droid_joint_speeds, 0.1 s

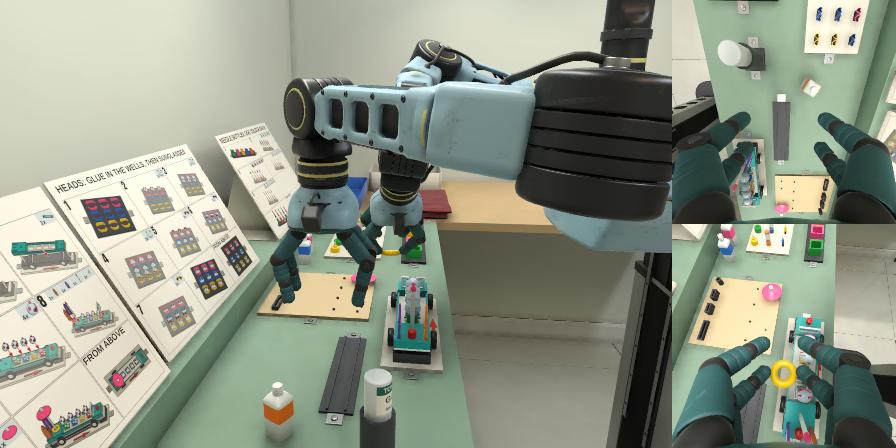R joints 112 -8 -113 90 -74 102 79, 387 -23 176, 11 -60 -79, -99 -16 -1, 28, tips 18 -22 131, 19 22 131, -19 21 131, -19 -23 131. L joints 103 61 -98 109 -83 92 48, 453 259 202, 0 0 -100, 100 2 0, 69, tips 19 43 131, 19 -43 131, -19 -43 131, -19 43 131. Torso joints 668. Base. Camera 345 814 450, 16 -95 -28, -99 -16 -1

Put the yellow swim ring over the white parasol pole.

[-0.13, -0.31, 0.15, -0.35, 0.19, -0.04, 0.33, 0.75, 0.000, 0.000, 0.000, 0.000, 0.000, 0.000, 0.000, 0.000, 0.000, 0.000, 0.000, 0.000, 0.00, 0.00, 0.00, 0.00, 0.00, 0.00, 0.01, 0.38, 0.000, 0.000, 0.000, 0.000, 0.000, 0.000, 0.000, 0.000, 0.000, 0.000, 0.000, 0.000, 0.000, 0.000, 0.000, 0.00]
